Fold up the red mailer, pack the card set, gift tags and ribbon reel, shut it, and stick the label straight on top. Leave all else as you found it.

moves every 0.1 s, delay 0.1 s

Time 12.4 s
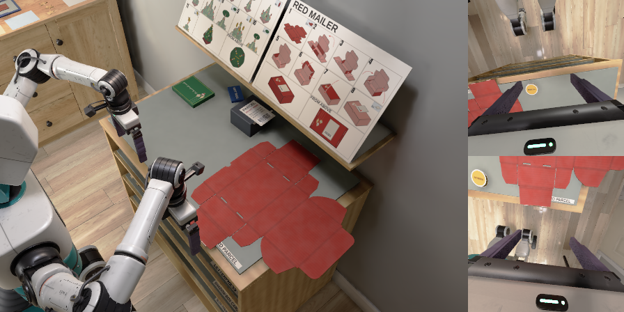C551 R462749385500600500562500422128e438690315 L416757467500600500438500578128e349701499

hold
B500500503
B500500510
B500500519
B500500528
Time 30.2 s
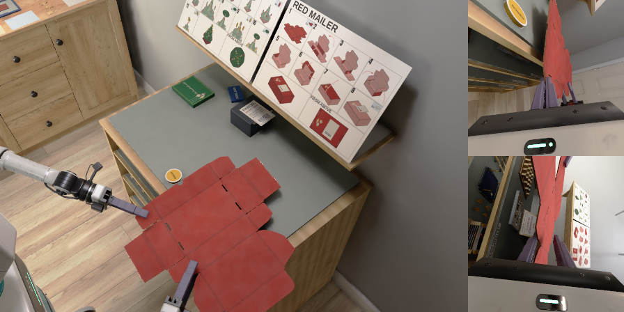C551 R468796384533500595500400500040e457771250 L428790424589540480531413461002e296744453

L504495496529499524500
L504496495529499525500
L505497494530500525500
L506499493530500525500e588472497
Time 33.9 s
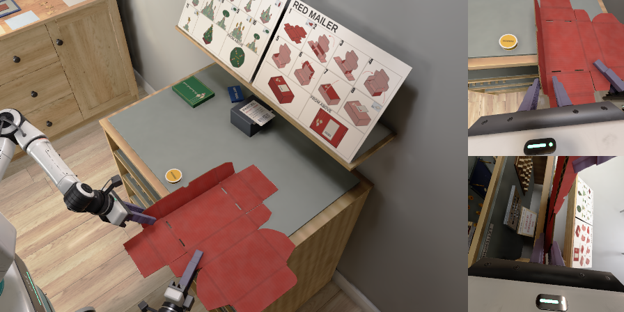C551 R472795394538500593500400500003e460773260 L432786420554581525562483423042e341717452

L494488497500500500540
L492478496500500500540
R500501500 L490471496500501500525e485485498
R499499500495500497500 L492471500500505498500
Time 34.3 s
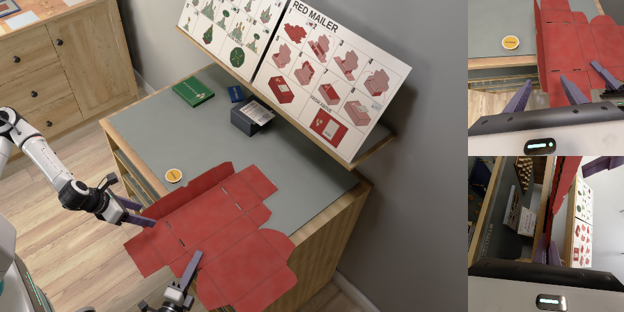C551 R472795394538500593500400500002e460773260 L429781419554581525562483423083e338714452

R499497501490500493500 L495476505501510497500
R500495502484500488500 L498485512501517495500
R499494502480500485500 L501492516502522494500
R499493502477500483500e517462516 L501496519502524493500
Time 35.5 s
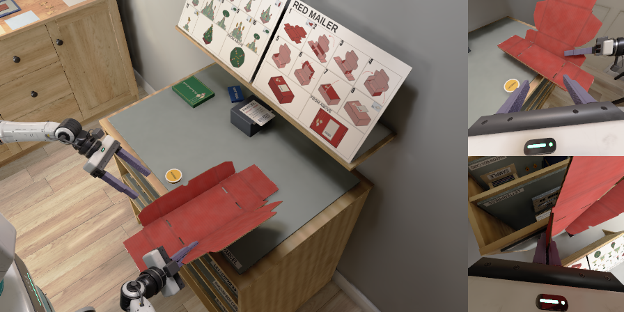C551 R469788397554544572450448569002e471738287 L427767438572562470474484405090e303731455

R495499506476500485500 L497496518503524492500
R495500506477500485500e484475546 L498496518503524492500
R496500506477500485500 L498496517503524492500
R496501506476500485500 L497497514503520493500
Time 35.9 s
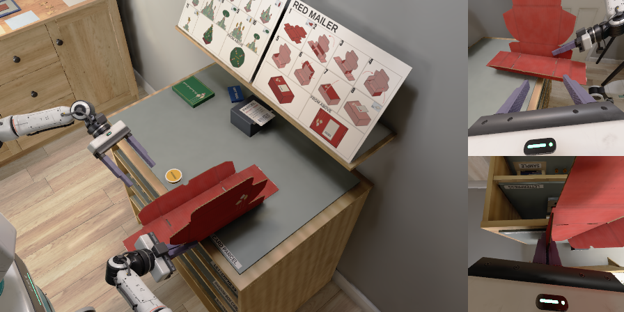C551 R468787399566551555442488581002e466727307 L426765446564556446439493421090e312734457

R496502506476500485500 L498498511502514495500
R495503505477499484500 L499499506
R496502505480499486500
R499501501495499498500 L500500500500500500500
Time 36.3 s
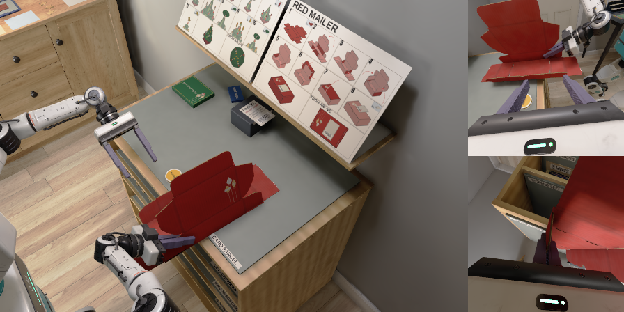C551 R466787402579550536445531578002e456722325 L425764450554552434423500436090e323735458

R502499497512499510500
R504499494520500515500
R504499495519500515500
R503500496515500512500
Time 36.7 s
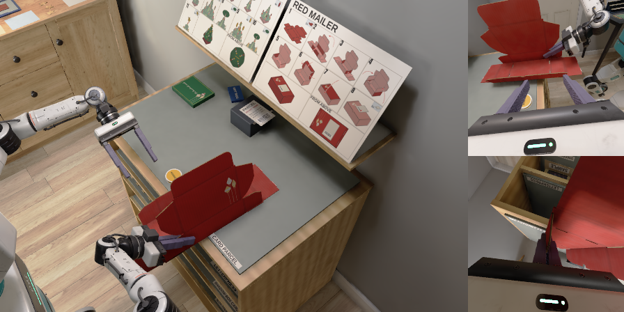C551 R466787401575551542442519580002e459722320 L425764450554552434423500436090e323735458

R502500497511501509500
R501500498505501505500
R501500499501500502500
hold
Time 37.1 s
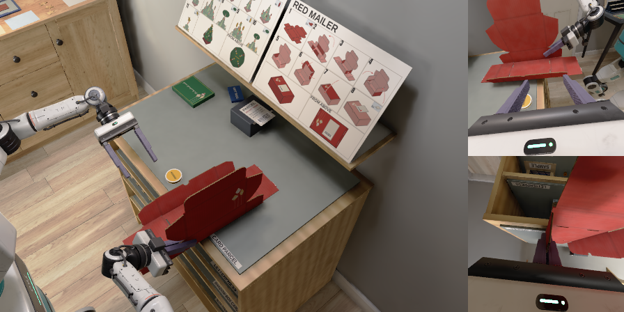C551 R467787400568553551441497581002e465725310 L425764450554552434423500436090e323735458

hold
hold
B508500500
B522500500
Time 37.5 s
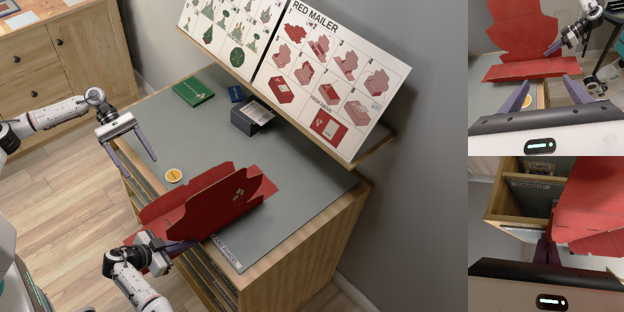C551 R467787400568553552441496581002e465725309 L425764450554552434423500436090e323735458

L501502501 B537500500
B549500500
B555500501
B557500501
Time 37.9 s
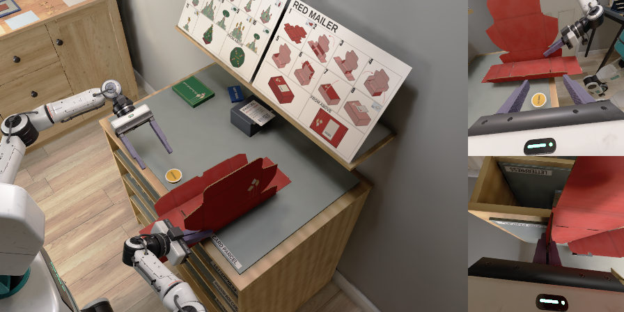C551 R484787412567553552441496581002e482725322 L442764462555552435423500436090e340735470

B554500500
B546500500
R499500500 B534500500
B520500500
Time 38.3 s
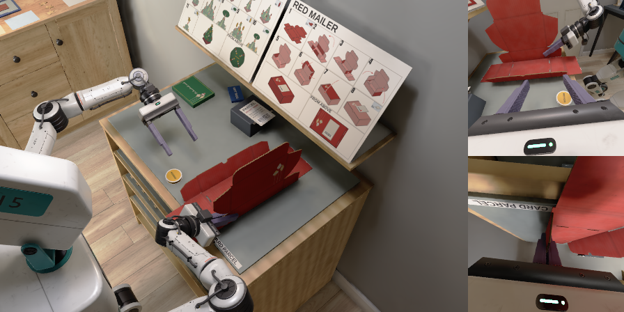C551 R500787424568552552441496581002e496725332 L457764474554552434423500436090e354735480

B508500497
B508500484
B517499467
R503502499 L503501500 B526499454
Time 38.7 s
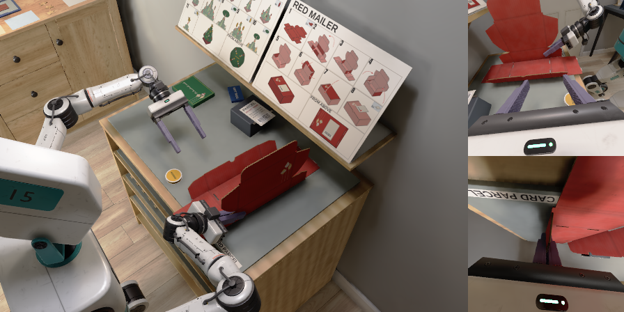C551 R506787423569553549444496583002e501725334 L465763474553552433421500439090e361736484

B529499451
L501500499 B524499459
R499500500 L500500500e501496500 B514500476
hold
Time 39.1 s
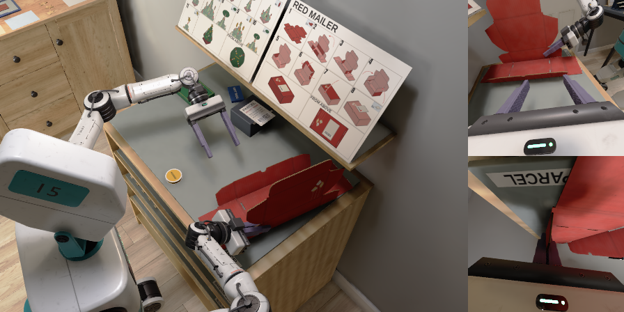C551 R525787411575552540455496589002e507725323 L492764468543552426413500450090e390735492

L497498502
R499500501
hold
hold
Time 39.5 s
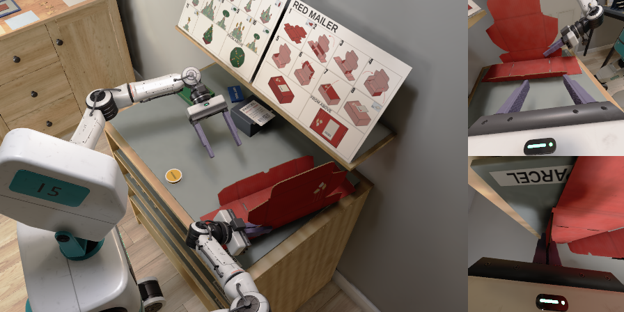C551 R525787411575553539456496590002e508725323 L491764468543552426413500450090e392734492

R500500500
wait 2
R502500496500495500500
R505500492500490500500
R509499488500484500500
R511499486499478500500
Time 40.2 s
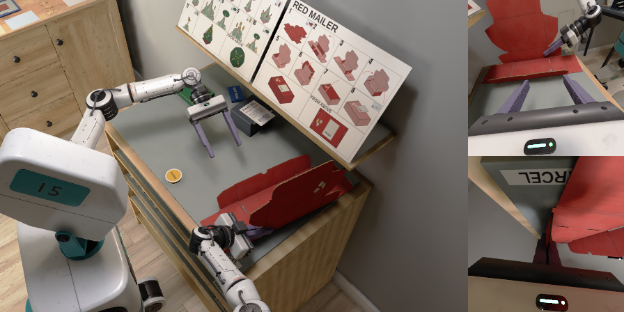C551 R526787410573552545450496586002e509725316 L491764468543552426413500450090e392735492

R512499486499476500500
R512499488499477500500
R512500491499477501500
R512501493499476501500
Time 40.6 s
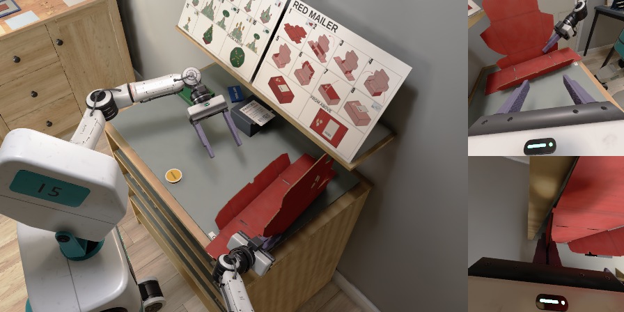C551 R531786404553552567423497564002e507724290 L491764468543552426413500450090e392735492

R511500496500476500500
R511500499500476500500
R511498501500477499500
R511496502500477499500e500477528
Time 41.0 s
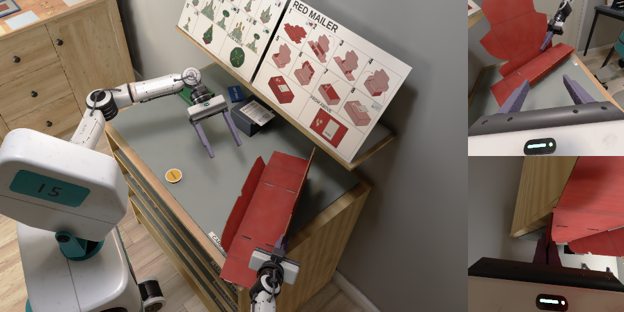C551 R537787402525552582405496531002e503716283 L491764468543552426413500450090e392735492

R508499504499476499500e506498525
R506502504499476499500e510514523 L501501499
R505503506499477500500e512523524 L505505498
R504501508499477500500e512528529 L509510496
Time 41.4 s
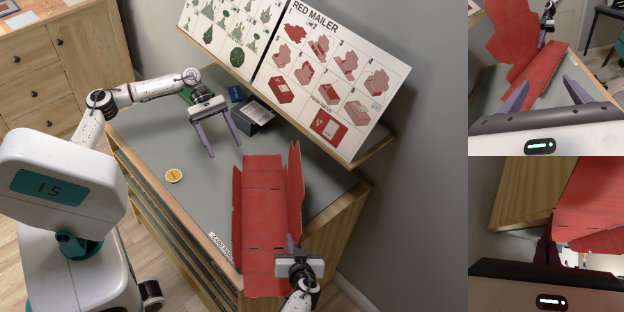C551 R541786403491552585400497491002e506716297 L492764468543552426414500450090e393735492

R503501509499478499500e511532534 L514515494
R502502508500480499500e508533539 L516518493
R501502507500483499500e504531540 L515517493501500500500
R501501506500486499500e499529539 L513514495
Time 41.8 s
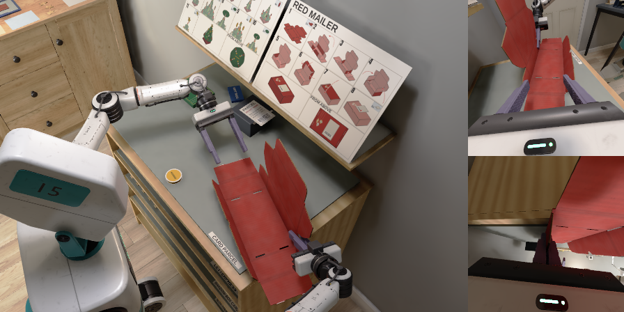C551 R542787406466553578407496462002e509727309 L497770466542552426413500450090e397737491

R501500504500492499500e498520526 L508508497
L503503499
hold
hold
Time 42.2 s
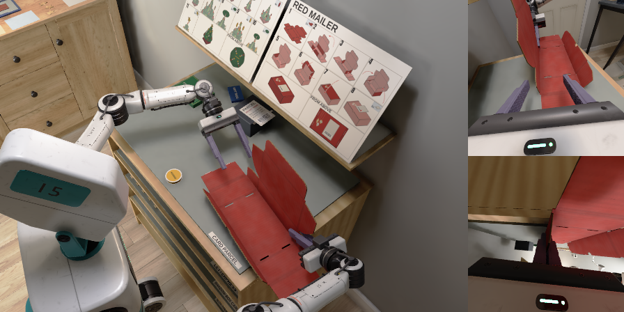C551 R542787408456552573413497450002e509736320 L501774464543553427413500450090e400738491

hold
hold
L502507497
R500500500 L505516494
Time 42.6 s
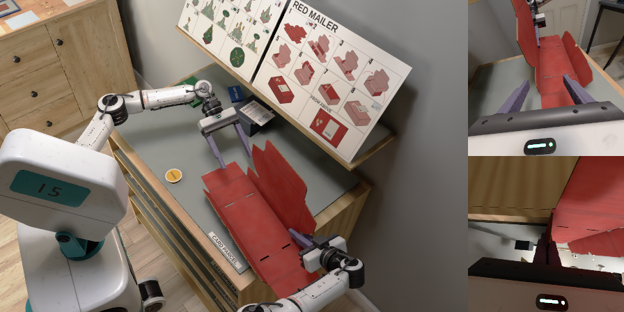C551 R542787408456552573413497450002e509736320 L501774464543553427414501450090e400738491

L507524489500501501500
L505527485
L497520478
L489511473
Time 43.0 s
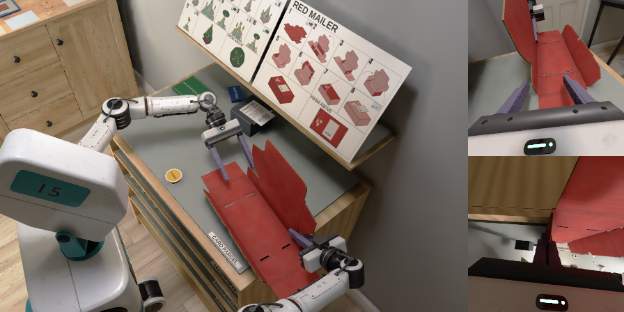C551 R542787408456552573413497450002e509736320 L503785458542553426413500451090e402742490

L490505470
L498503467499500501500
L509501465499500501500e508497498
L517500466500498500500e513495497
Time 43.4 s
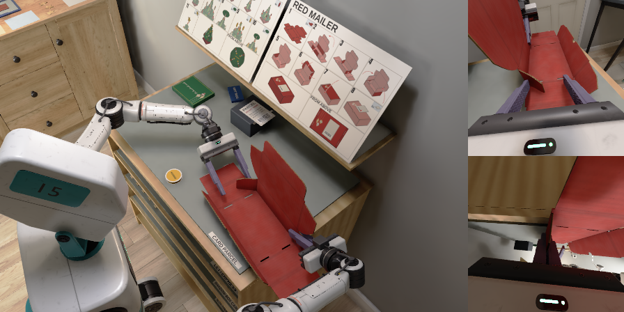C551 R542787408456553572414497450002e509736320 L501787445542553427414499449090e397743491

L524499469500493500500e512494497
R499501503500500500500 L524500473499490500500
L505499496500498500500
L483498519500508499500
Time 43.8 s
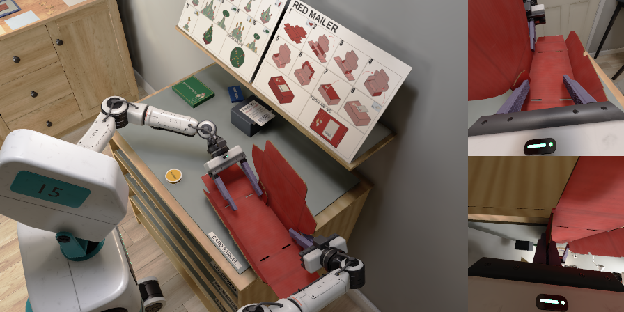C551 R542787408456552573413497450002e509736320 L509787433549553431419499441090e402740490

R500500500 L474492531500509499500
L473487533500506499500
L473483532501503498500
L471483529502501497500
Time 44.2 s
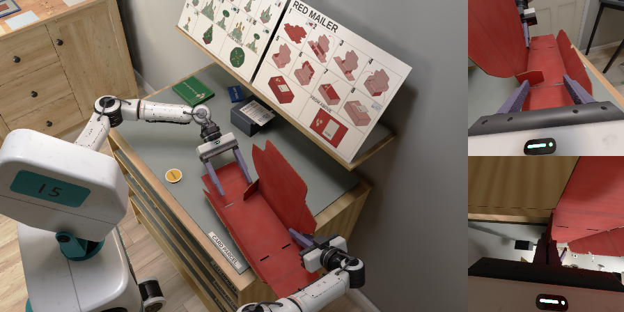C551 R542787408456552573414497450002e509736321 L498783446542553426413500450090e396741492

L466488517505501492500
L461495504508500487500
L462501495508500485500
L469507490507501487500
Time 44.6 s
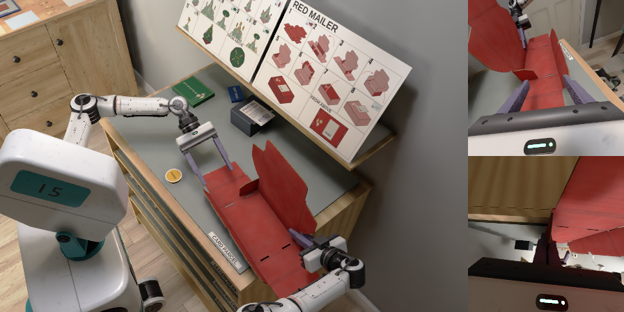C551 R542787408456552573414497450002e509737321 L483778452550552431415518451090e377740493

L486517482504501492500e479500497
L504522477
L522511488500500500500
L534497501
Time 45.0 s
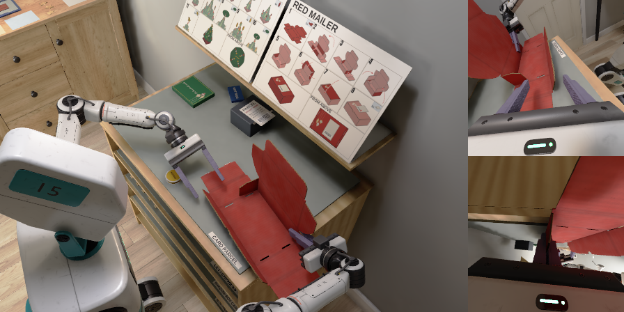C551 R542787408456552573414497450002e509736321 L479785444555550433417529453090e366741492

L537489502
L532491497
L519494496
L507497498
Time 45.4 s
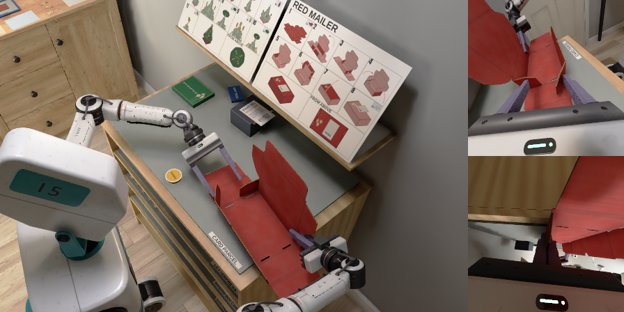C551 R543787408456553573414497450002e509736321 L493782444554551433416528453090e381741493

hold
hold
hold
L510500485
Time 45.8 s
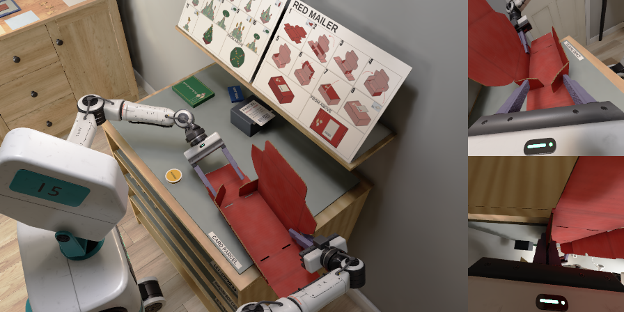C551 R542787408455552573414497450002e509736321 L494781444555551434417529453090e382741493

L516496473500500500500
Re500499500 L503482478e505489500
L487468492502500499500
L483469499511503498500
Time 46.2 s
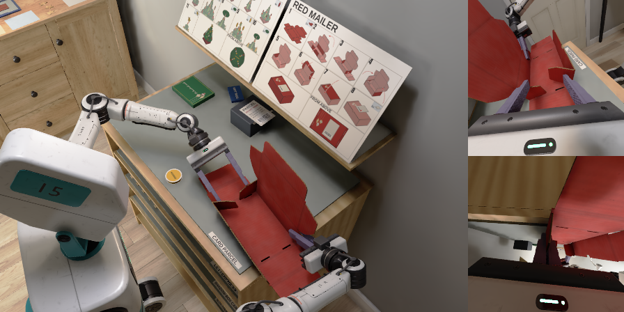C551 R542787408454552572414496448002e509737322 L496776436555551434416529454090e386739493

L489479500522507496500
L496489501532511494500
L500495502539513494500
L502497503542513493500
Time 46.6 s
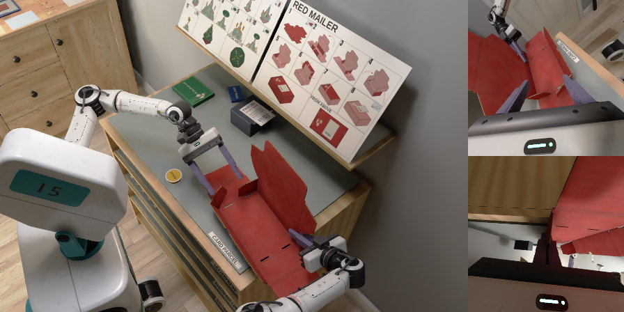C551 R542787408455552573414496449002e509736321 L492768437552570450415549480090e385731493

L503496504542513493500e521468491
L504498505542513493500e522469489
L504500504542513493500e523471487
L505503504541513493500
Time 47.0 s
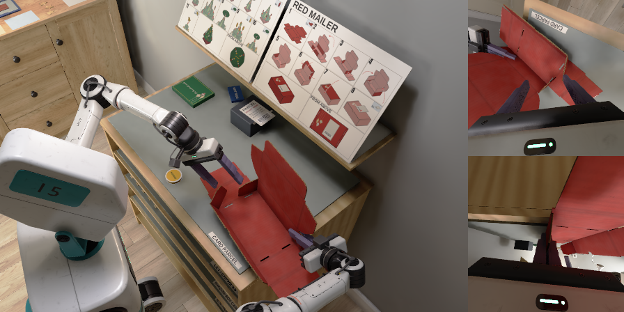C551 R542787408455552573414496450002e509736321 L493767438555583490423555532090e394717489

L505504504541514492500
L505506504542514493500
L506507503541513493500
L506510502535511493500
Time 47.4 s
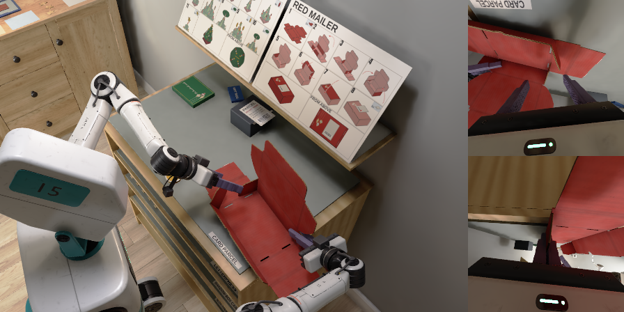C551 R542787408455552573414497449002e509736321 L495769440566570528439528574090e406708482

L506515502528509494500e533498480
L507523502520506495500
L507529502512503496500
L507534504505501497500
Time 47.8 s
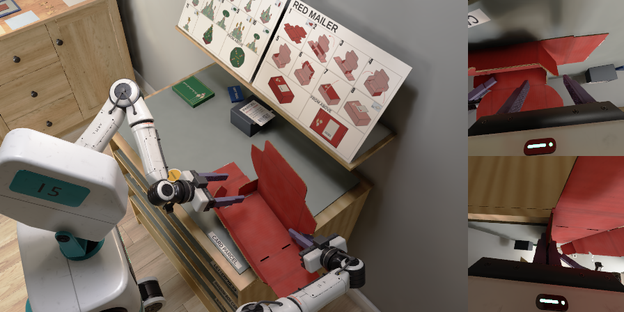C551 R542787408455552573414497450002e509736321 L498777440576550543450501587090e420708474

L507535505502501498500
L510527506
L514516508
L516505509499500501500
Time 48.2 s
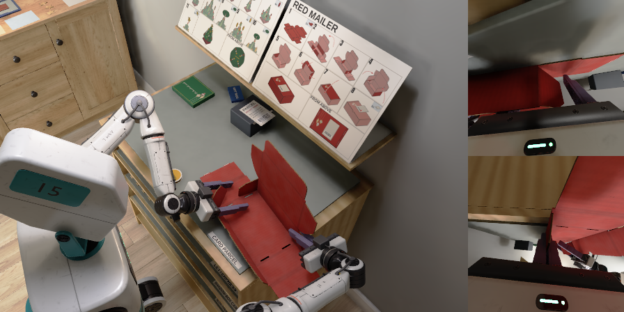C551 R542787408455552573414497449002e509736321 L502790443577546543451500587090e428717472

L516499510498500502500
L511498507
L504500503
hold
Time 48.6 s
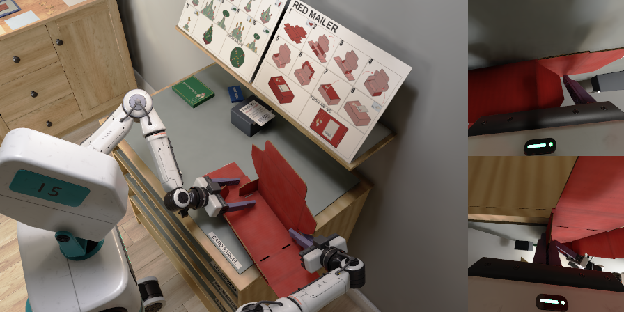C551 R542787408456553573414497450002e509736321 L508790446576549542451500587090e427717473

hold
L506501504500499501460
L511501506500500502460
L509501504500500501460
hold
